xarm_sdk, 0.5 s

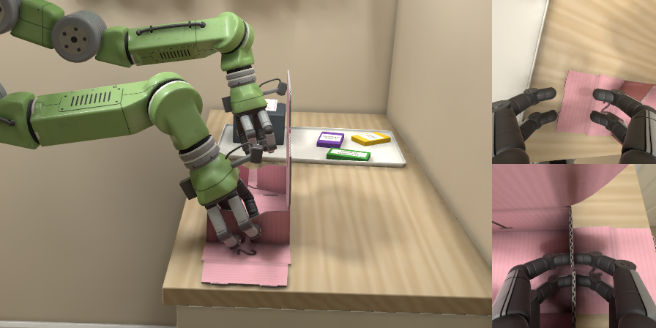R 591 -170 12, 49 1 -87, 2 -100 0, 0, tips 18 -8 129, 18 6 129, -18 7 130, -18 -7 130. L 590 165 39, 28 -19 -94, 21 -94 25, 48, tips 18 32 130, 18 -32 131, -18 -32 131, -18 32 130. Base. Camera 643 -1129 481, -6 94 -34, 100 7 3
right.set_servo_cartesian([590.6, -169.5, 11.8, -179.7, -29.6, 1.0])
right.set_gripper_position(0)
right.move_thumb(18.0, -8.4, 129.0)
right.move_index(18.4, 5.9, 129.3)
right.move_middle(-18.4, 7.3, 130.3)
right.move_ring(-18.4, -7.1, 129.7)
left.set_servo_cartesian([590.3, 164.9, 39.3, 165.0, -13.1, 16.2])
left.set_gripper_position(326)
left.move_thumb(18.4, 32.4, 130.3)
left.move_index(18.4, -31.9, 130.6)
left.move_middle(-18.4, -32.1, 130.5)
left.move_ring(-18.4, 32.0, 130.5)
base.move(0.0, 0.0, 0.0)

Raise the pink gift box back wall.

right.set_servo_cartesian([587.7, -169.8, -1.4, -179.8, -28.8, 1.1])
right.set_gripper_position(2)
right.move_thumb(18.5, -1.2, 125.5)
right.move_index(18.4, -6.5, 122.5)
right.move_middle(-18.4, -8.2, 121.2)
right.move_ring(-18.4, 7.8, 120.6)
left.set_servo_cartesian([591.9, 163.0, 38.6, 165.0, -13.0, 16.2])
left.set_gripper_position(323)
left.move_thumb(18.4, 32.5, 130.2)
left.move_index(18.4, -31.5, 130.7)
left.move_middle(-18.4, -32.2, 130.4)
left.move_ring(-18.4, 32.2, 130.4)
